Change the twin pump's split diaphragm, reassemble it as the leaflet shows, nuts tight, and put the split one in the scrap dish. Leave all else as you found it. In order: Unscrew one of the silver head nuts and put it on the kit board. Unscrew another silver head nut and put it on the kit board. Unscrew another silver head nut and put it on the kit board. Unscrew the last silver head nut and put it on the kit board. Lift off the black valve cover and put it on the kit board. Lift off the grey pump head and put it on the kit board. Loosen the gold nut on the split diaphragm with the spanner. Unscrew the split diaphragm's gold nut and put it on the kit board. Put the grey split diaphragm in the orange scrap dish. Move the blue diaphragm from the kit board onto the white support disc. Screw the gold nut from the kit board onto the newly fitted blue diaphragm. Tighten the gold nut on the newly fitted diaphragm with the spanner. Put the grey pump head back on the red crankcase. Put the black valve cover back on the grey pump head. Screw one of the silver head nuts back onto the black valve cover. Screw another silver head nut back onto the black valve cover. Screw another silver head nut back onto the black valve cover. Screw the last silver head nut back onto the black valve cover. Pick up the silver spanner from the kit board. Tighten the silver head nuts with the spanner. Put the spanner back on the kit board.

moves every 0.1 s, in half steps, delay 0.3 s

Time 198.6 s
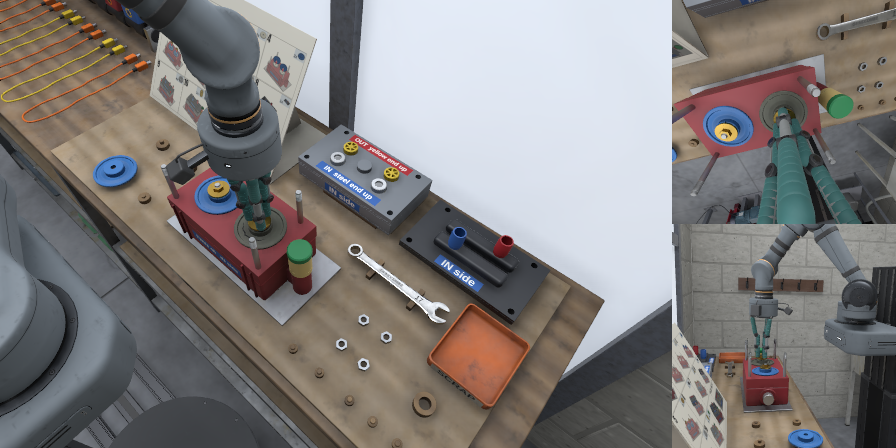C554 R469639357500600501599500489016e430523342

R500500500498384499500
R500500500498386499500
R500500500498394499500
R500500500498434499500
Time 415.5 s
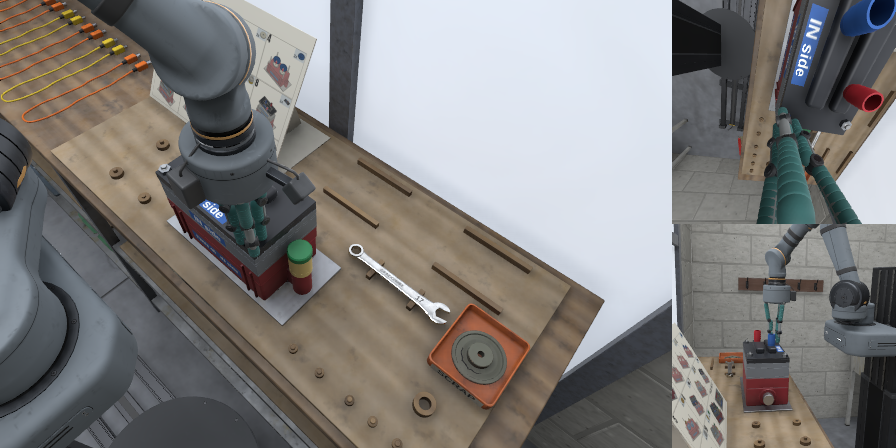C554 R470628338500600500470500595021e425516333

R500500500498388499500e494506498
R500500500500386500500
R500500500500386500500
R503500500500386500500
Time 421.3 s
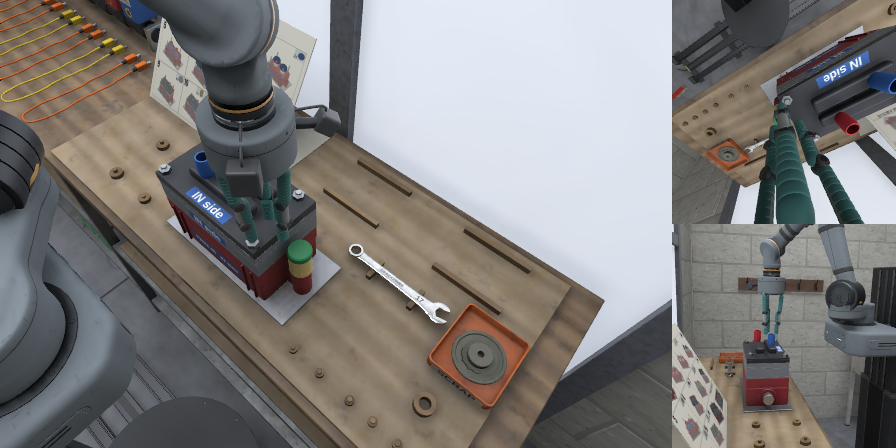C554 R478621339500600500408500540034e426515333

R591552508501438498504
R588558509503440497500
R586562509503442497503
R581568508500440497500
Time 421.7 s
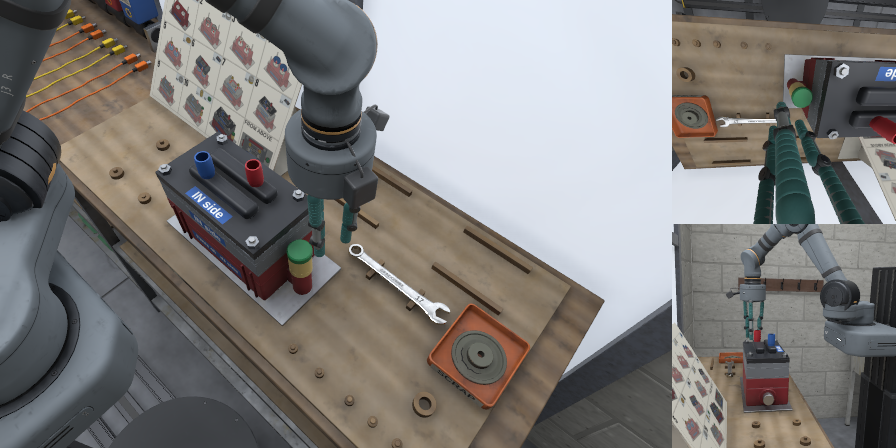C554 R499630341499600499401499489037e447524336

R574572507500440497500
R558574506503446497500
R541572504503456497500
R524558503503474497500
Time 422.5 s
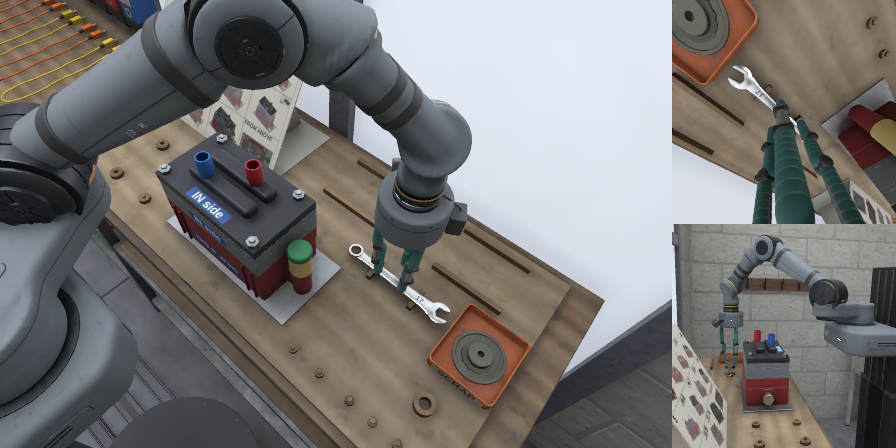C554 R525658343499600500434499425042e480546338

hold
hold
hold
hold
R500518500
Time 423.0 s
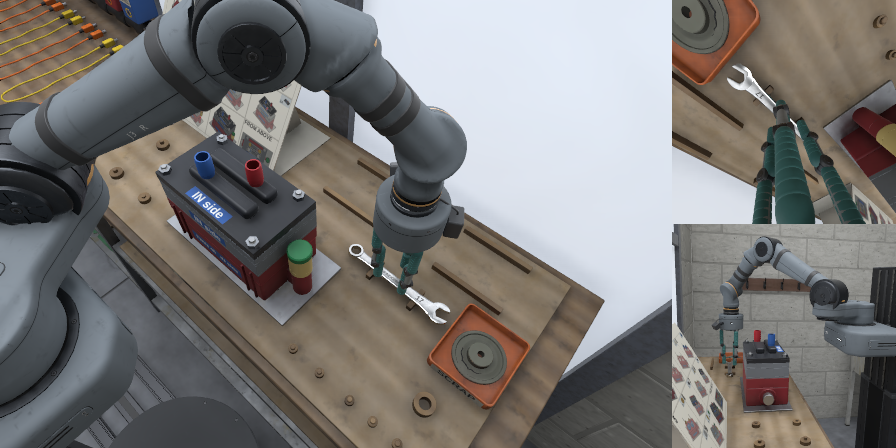C554 R525660343500600500434500425042e481547339

R502534501500502500500
R502536501
R502528501
R500516500
hold
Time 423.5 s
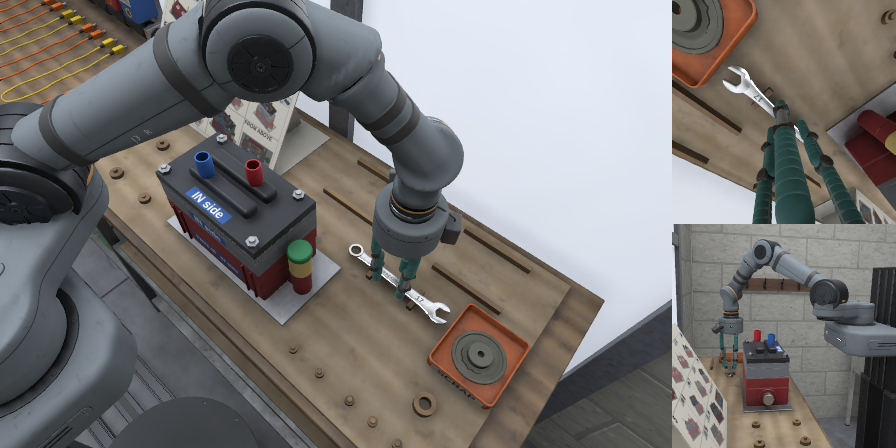C554 R525665344500600500434500425042e482550339

hold
R498500499500500500460
R498500499500500500460
R500500500500500500460
hold
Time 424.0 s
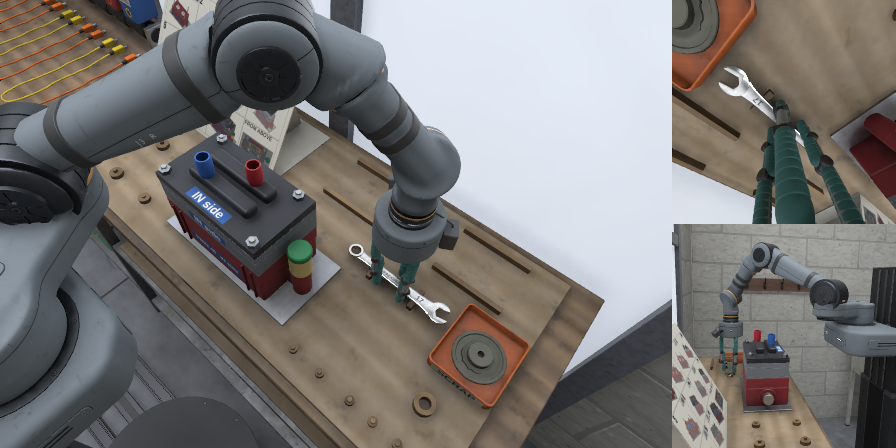C554 R525668344500600500434500425042e483552339

hold
hold
hold
hold
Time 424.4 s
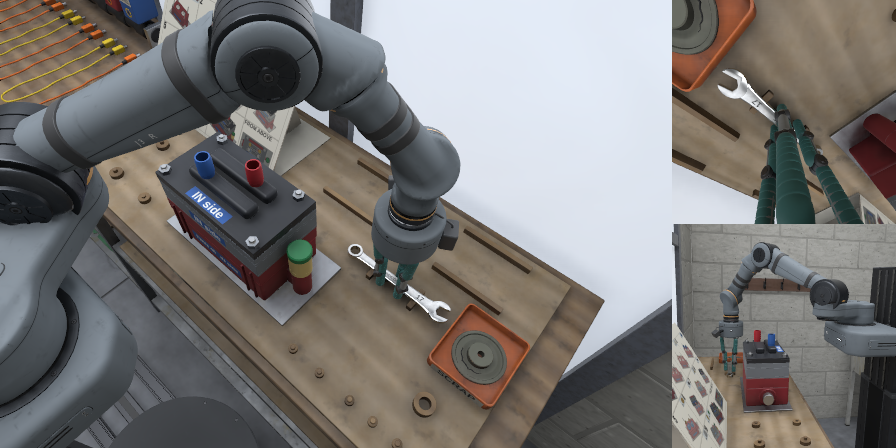C554 R525668343500600500434500425028e483552339

hold
hold
R500480500
R500456500
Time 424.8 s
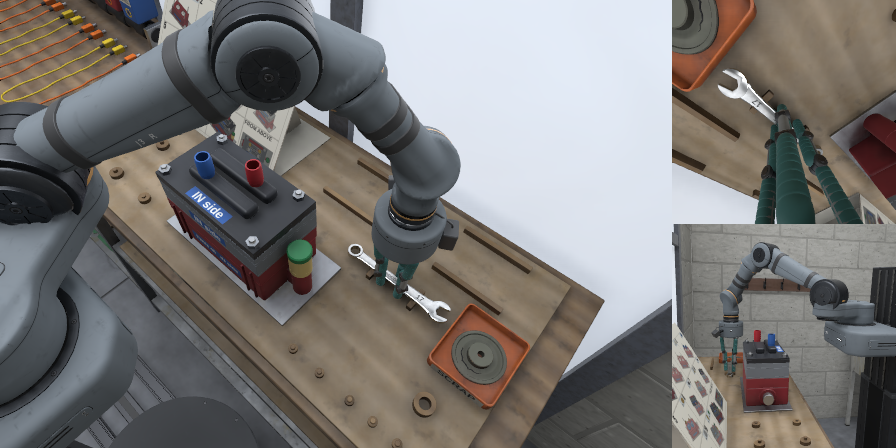C554 R525668343500600500434500425027e483552339

R498426499500498500500
R493406499500494500500
R484396497500488500500
R477396493500482503500
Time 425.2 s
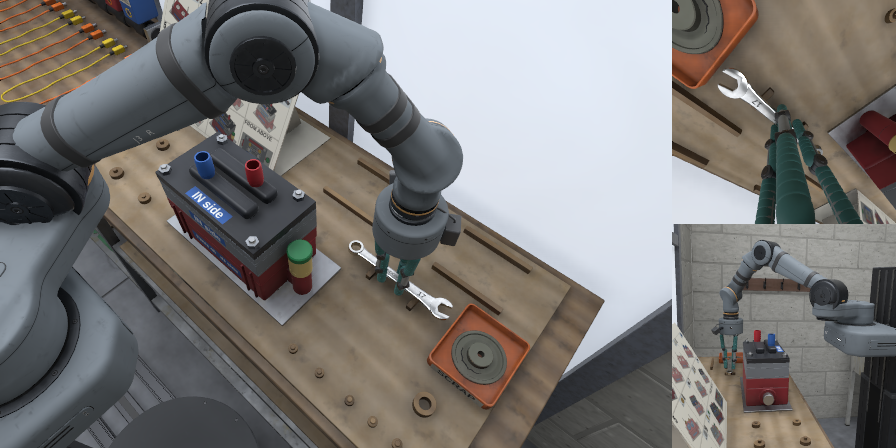C554 R526663344500600500434500425027e482549339

R465400491500478503500
R454406489499474502500
R439416484499468502500
R424428481499464502500
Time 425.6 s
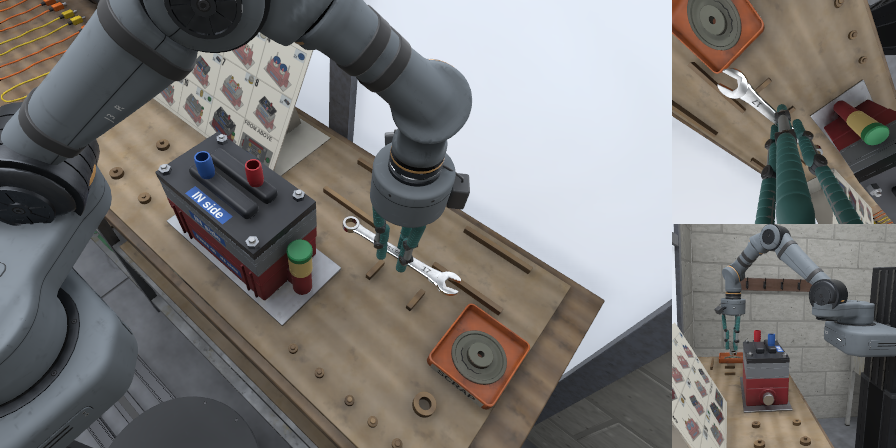C554 R523641343501600500440501420027e473535337

R414448477499460502500
R409470476497456503500
R424500481497458503500
R444522485499464504500
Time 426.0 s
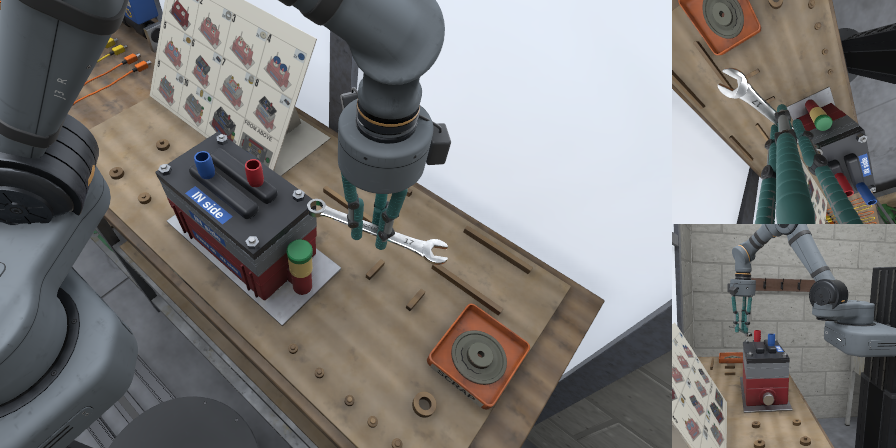C554 R510623340501600501461501408027e456522335

R470532492500478503500
R490528496e502514501
R497516500e502510501
hold
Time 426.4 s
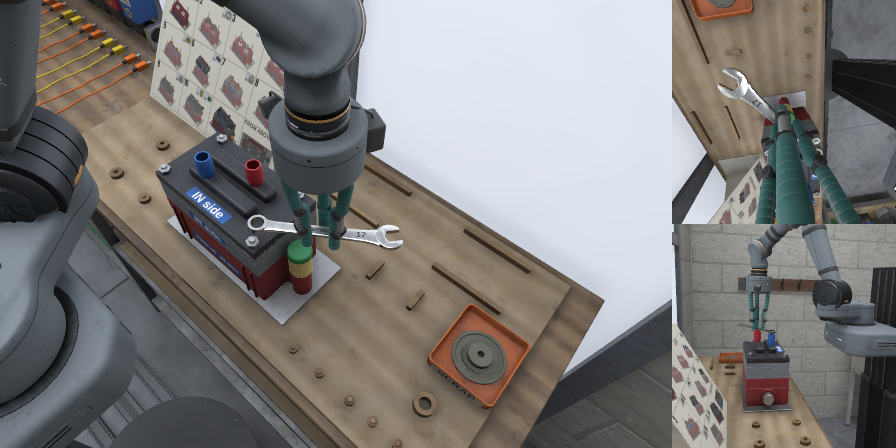C554 R493621336500600500490500400027e442517333

R500500500
hold
hold
R500498500
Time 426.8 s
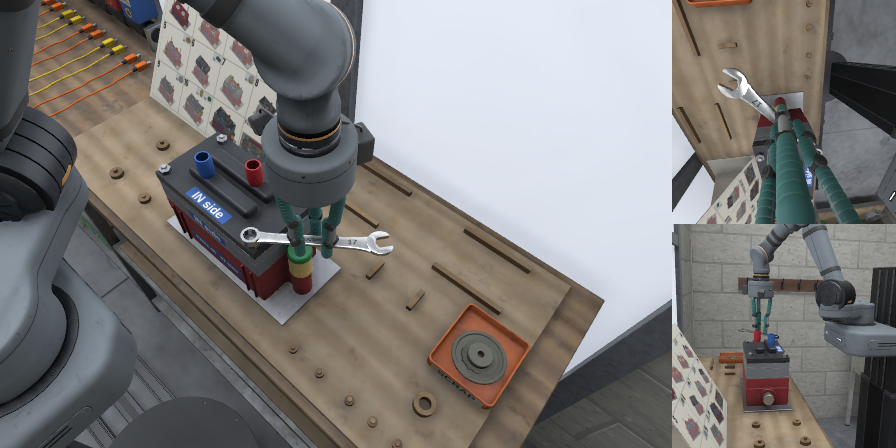C554 R492625336500600500493500400027e443519333

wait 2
R502500501
R500502503
R500506503
R499508502
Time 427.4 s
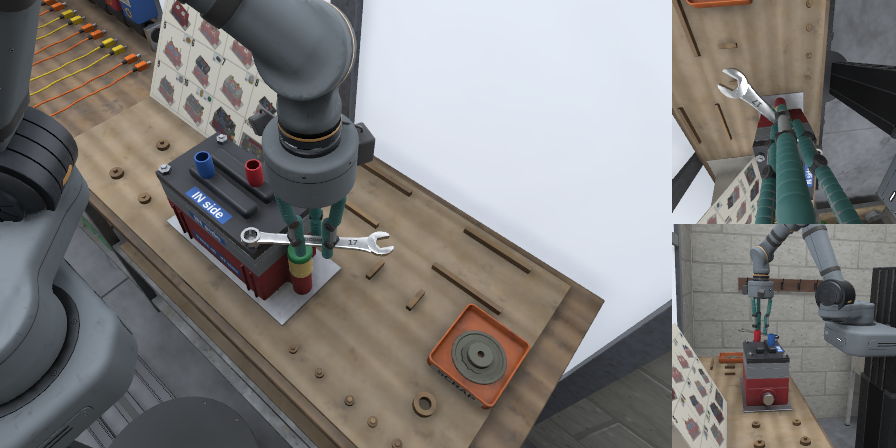C554 R492625335500600500493500400027e443519333

R500506500
R501504498
hold
R500500500
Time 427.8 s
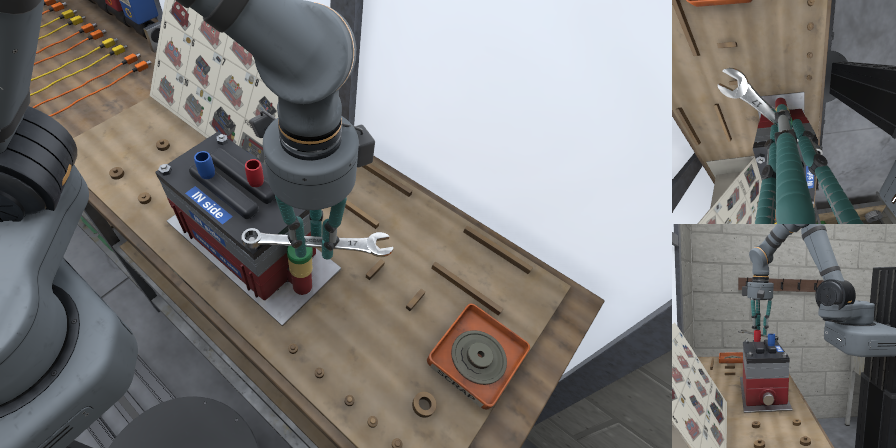C554 R492627336500600500493500400027e443519333

R499500502
hold
R498500499
hold
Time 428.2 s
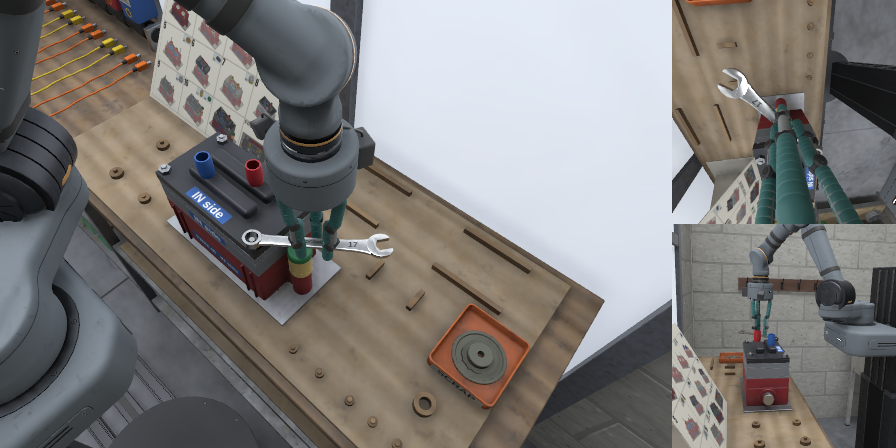C554 R492627336500600500493500400027e444519333

R500500497
R501500498
hold
R500500500
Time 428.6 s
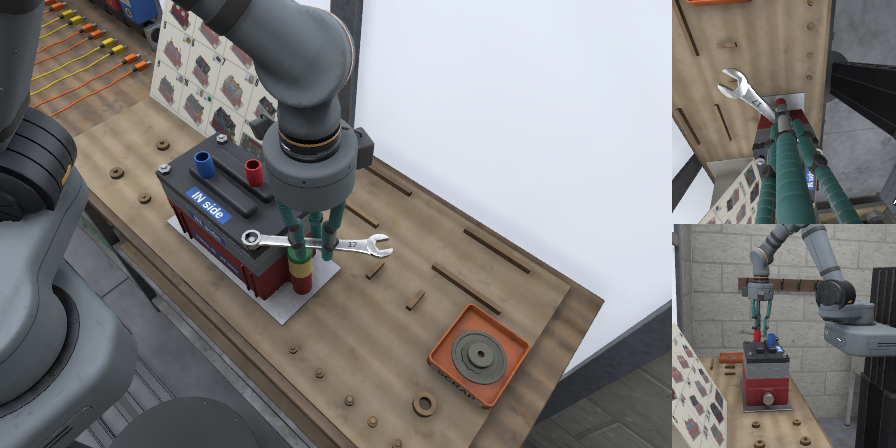C554 R492627336500600500493500400027e444519333

hold
hold
R500500500
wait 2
R500502500
R500504500500502500500
R498504490500514500500
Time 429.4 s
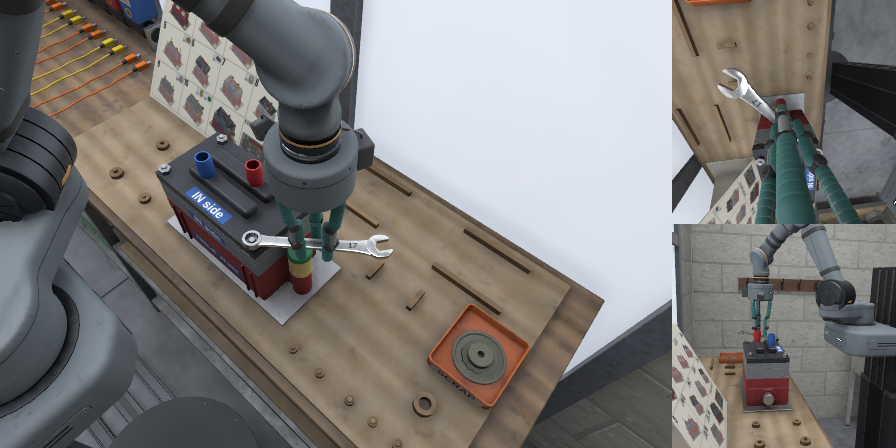C554 R492628336500600500493500400027e444519333

R496500480500526500500
R494498476500530500500
R494498473499534502500
R491500474499534502500
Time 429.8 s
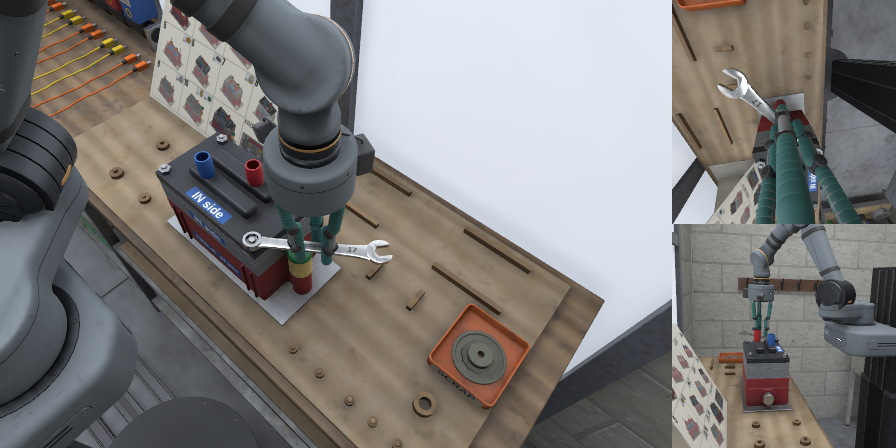C554 R492628334500600501487501401027e444519333

R490498475499534502500
R488498474499534502500
R487498475499534502500
R484498475497536503500
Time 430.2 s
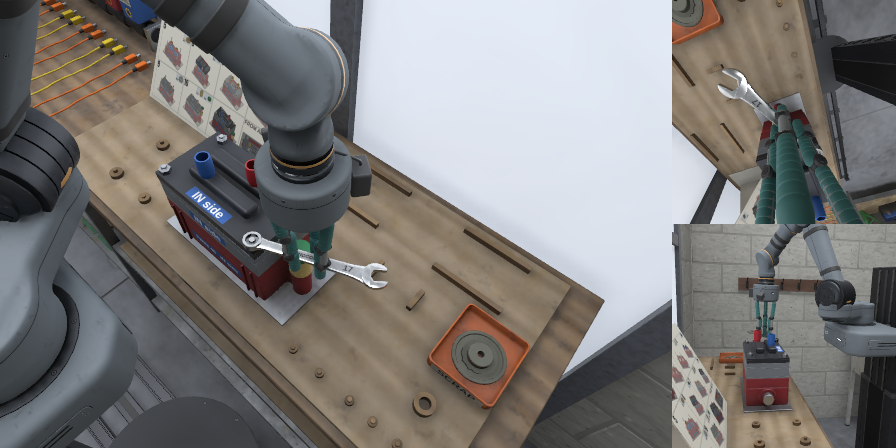C554 R490628329500600501465501406027e443519331

R484500475497536503500
R481498476497536503500
R480498477499536502500
R479498479497538503500
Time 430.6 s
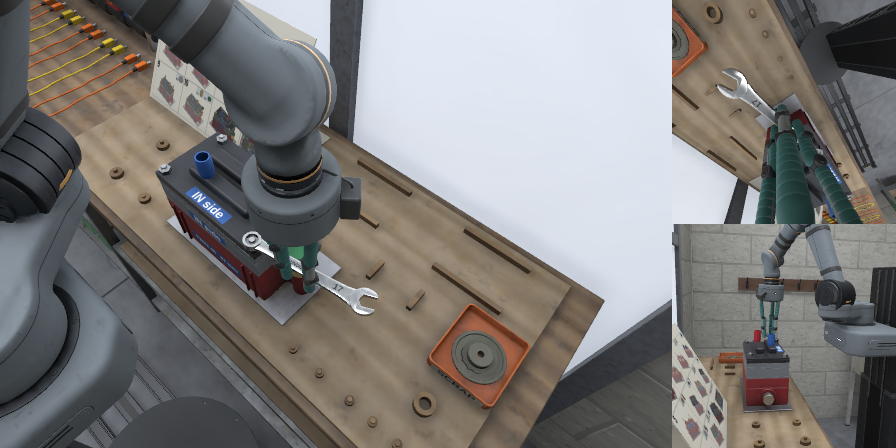C554 R488628325501600501444501417027e441518329

R477498480499536504500
R483498485500524503500
hold
R494498495499508504500
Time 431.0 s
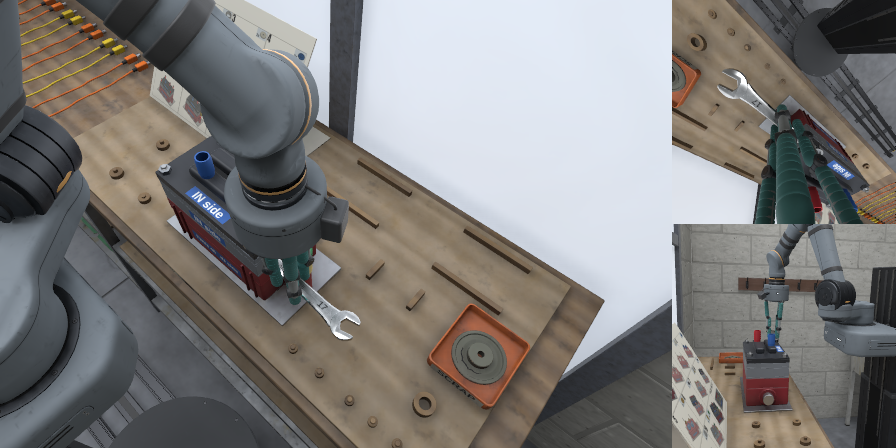C554 R484628321501600500427501432027e438517328

hold
hold
R501498498500498503500
R506496502500490503500
